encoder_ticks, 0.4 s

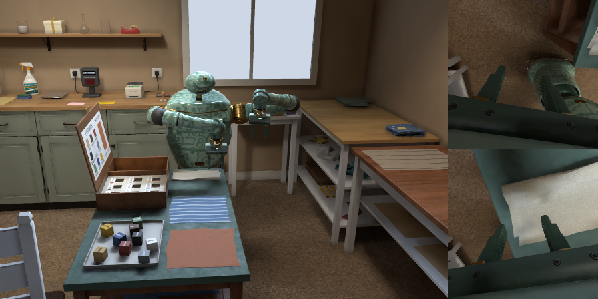R joints 124 -1 -102 87 -103 96 -123, 491 72 55, 0 -2 -100, 0 -100 2, 55. L joints 148 68 -102 122 162 -129 92, 433 305 191, -1 0 -100, -17 -98 0, 56. Torso joints 143. Base. Camera 2429 -72 834, -94 9 -33, 9 100 1
3457,2031,888,3038,871,3136,643,55,3727,2818,892,3434,3891,579,3095,56,143,0,0,2048

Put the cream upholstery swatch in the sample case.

3419,2028,865,3042,849,3100,667,55,3727,2819,893,3434,3891,579,3095,56,143,0,0,2048
